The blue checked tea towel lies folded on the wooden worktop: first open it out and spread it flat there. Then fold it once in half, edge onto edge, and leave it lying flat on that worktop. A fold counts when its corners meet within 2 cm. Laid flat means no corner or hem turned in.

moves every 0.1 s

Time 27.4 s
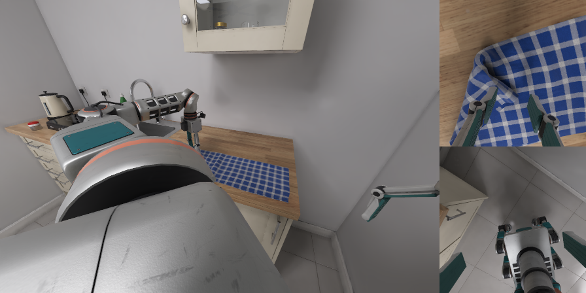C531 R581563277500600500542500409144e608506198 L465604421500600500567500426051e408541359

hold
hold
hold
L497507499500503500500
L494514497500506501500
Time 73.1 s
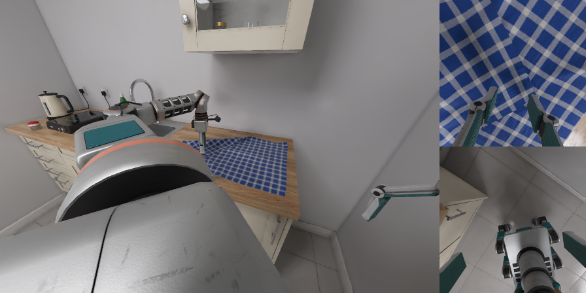C531 R581563277500600500542500409144e608506198 L477607430500600500497500400050e419543368

L498504486500500500500
L498505486
L498506486
L498509488
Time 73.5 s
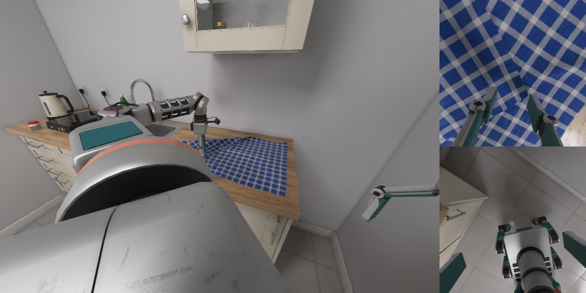C531 R581563277500600500542500409144e608506198 L476608425500600501497500400050e416543366

L499511491
L499514495
L500515497500500500488
L500512500
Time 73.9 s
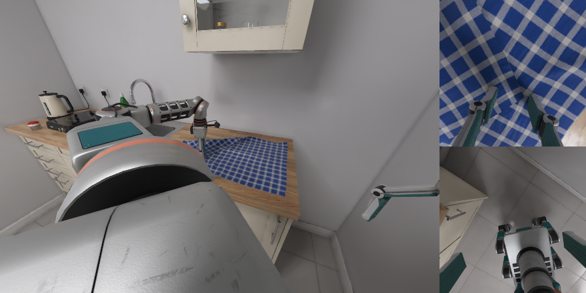C531 R581563277500600500542500409144e608506198 L476613423500600500498500400049e415544365

L500507502500500500475
L500503504
L500501505500500500490
L500502505500500500490
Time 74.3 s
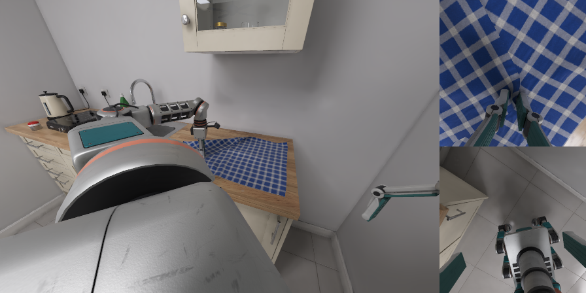C531 R581563277500600500542500409144e608506198 L476614424500600500498500400015e415544365

L500501505500500500493
L500501505500500500493
L500501505500500500493
L500501504
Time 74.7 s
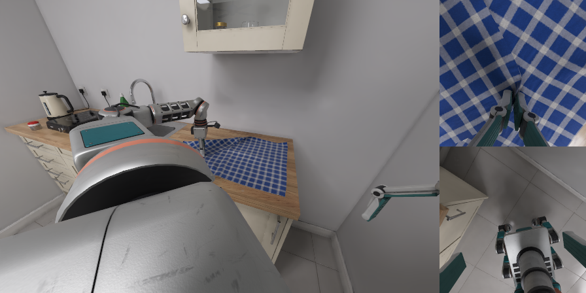C531 R581563277500600500542500409144e608506198 L476614426500600500498500400006e416544366

L500501502500500500495
hold
L500499501
L500492505
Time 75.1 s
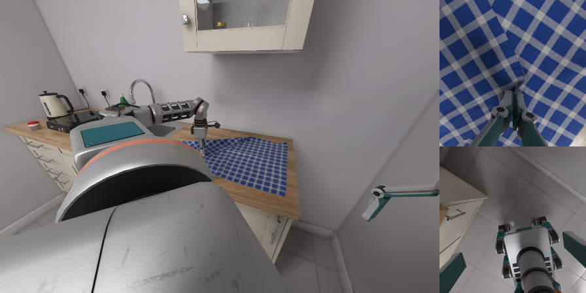C531 R581563277500600500542500409144e608506198 L476614426500600500498500400002e417544366

L500483509
L501476512
L501475512e508499506
L501481509
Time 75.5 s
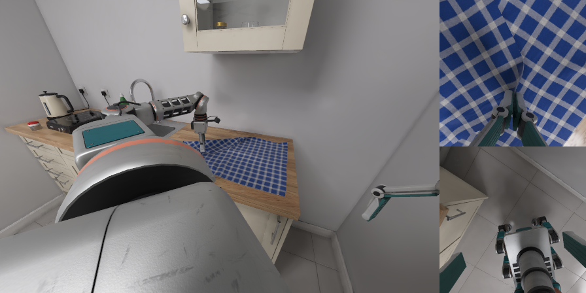C531 R581563277500600500542500409144e608506198 L476607430500600500498500400002e418543367

hold
hold
hold
hold
hold
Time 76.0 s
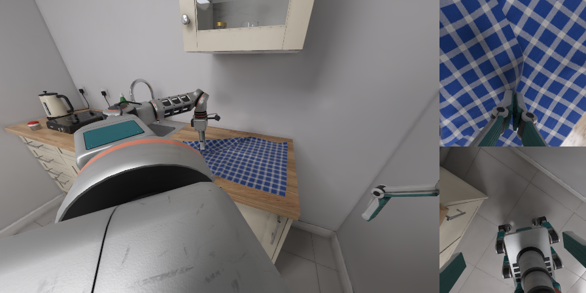C531 R581563277500600500542500409144e608506198 L476605430500600500498500400002e419543368

L499493506502498500500
L498485513505497500500
L497474522509494499500
L496467528513493499500
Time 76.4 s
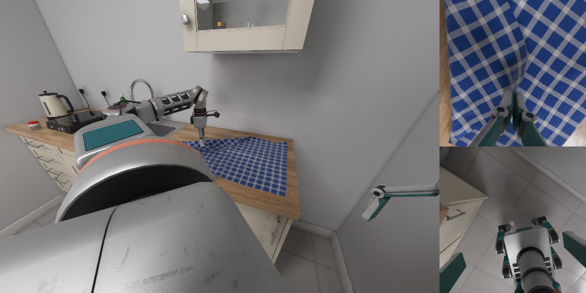C531 R581563277500600500542500409144e608506198 L475602433500600504500504400002e419542368

L496465530517492499500
L495466530520492499500e491501493
L496468529522493498500e489504492
L495469531522493498500
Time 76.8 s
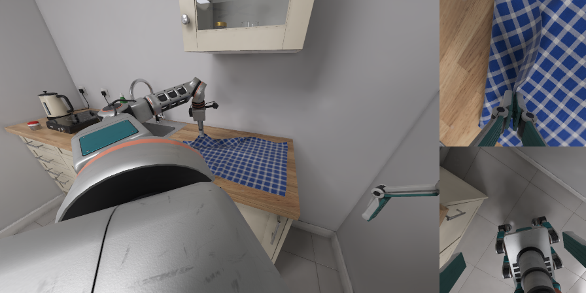C531 R581563277500600500542500409144e608506198 L474590444500597526509526404002e417542367

L495471537518492497500
L494472544514491497500
L493476552509490496500
L493481558505489496500
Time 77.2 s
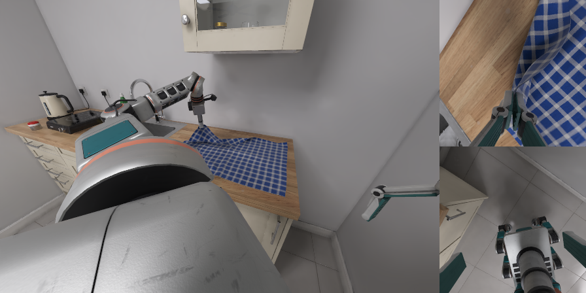C531 R581563277500600500542500409144e608506198 L472582457500592539519538410002e419543368

L492491562504489496500
L492500562504489496500
L493510559508489495500
L493517555512490495500
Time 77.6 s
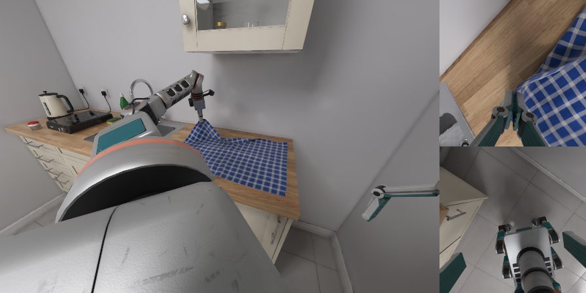C531 R581563277500600500542500409144e608506198 L469582476500590543532541414002e430543375

L494522550517491494500
L495526546520492493500
L496531543522492494500e490508496
L497534540522492496500
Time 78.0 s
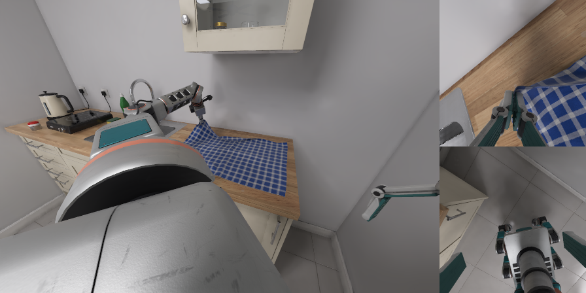C531 R581563277500600500542500409144e608506198 L467589490500580560542554427002e431544376

L499532534519493497500
L500528527515495498500
L499523520511497499500
L497522516508498500500
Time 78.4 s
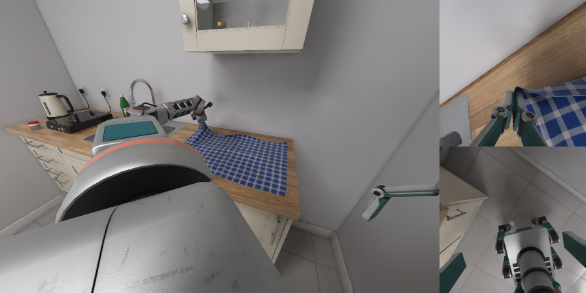C531 R581563277500600500542500409144e608506198 L467598499497570572546564439002e432546376

L496522516507499501500
L495524516507499501500
L495524517507500501500
L495524517507500501500
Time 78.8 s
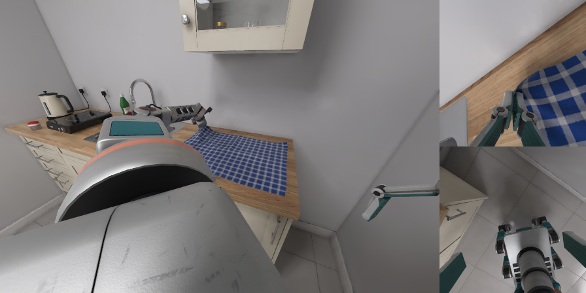C531 R581563277500600500542500409144e608506198 L466604503496565576546568444002e435547378

L495523516506500501500
L496519514505499502530
L497509510
L497498507
